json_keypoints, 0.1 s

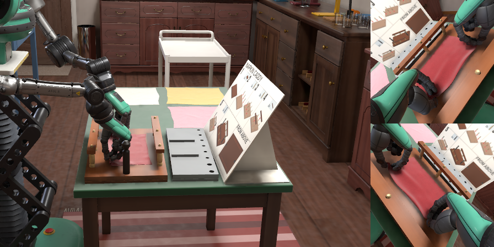R 346 -321 805, -23 2 -97, 92 34 -21, 0, tips 14 35 125, 21 45 119, 4 49 120, -10 38 59, -21 37 55. L 349 -126 802, -24 -2 -97, -92 34 21, 11, tips 11 -29 124, 21 -55 125, 4 -55 125, -10 -38 58, -21 -37 55. Base. Camera 385 -1682 1406, 12 93 -34, 99 -12 3
{"right": {"points": [374.2, -323.4, 921.3, 337.1, -324.8, 806.7, 355.5, -318.1, 802.5], "thumb": [13.6, 35.1, 124.5], "index": [20.7, 44.7, 118.8], "middle": [4.0, 48.7, 120.4], "ring": [-9.8, 37.8, 58.8], "little": [-21.2, 37.4, 54.8]}, "left": {"points": [376.9, -123.9, 919.0, 334.2, -121.1, 805.7, 363.0, -131.8, 799.0], "thumb": [11.2, -28.7, 123.6], "index": [21.2, -55.0, 125.1], "middle": [4.2, -55.3, 125.0], "ring": [-10.2, -38.1, 58.2], "little": [-21.3, -37.3, 54.7]}, "base": [0.0, 0.0, 0.000]}

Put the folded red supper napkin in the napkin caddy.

{"right": {"points": [374.0, -323.2, 921.0, 334.7, -325.3, 807.0, 357.4, -317.0, 801.7], "thumb": [12.6, 28.1, 124.5], "index": [20.7, 50.7, 122.8], "middle": [4.0, 55.7, 125.4], "ring": [-9.9, 37.9, 58.9], "little": [-20.6, 37.2, 55.1]}, "left": {"points": [376.9, -123.9, 918.9, 334.2, -121.1, 805.7, 362.9, -131.8, 799.0], "thumb": [11.1, -28.5, 123.6], "index": [21.2, -55.2, 125.2], "middle": [4.2, -55.6, 125.1], "ring": [-10.3, -37.7, 58.8], "little": [-20.4, -37.1, 55.0]}}
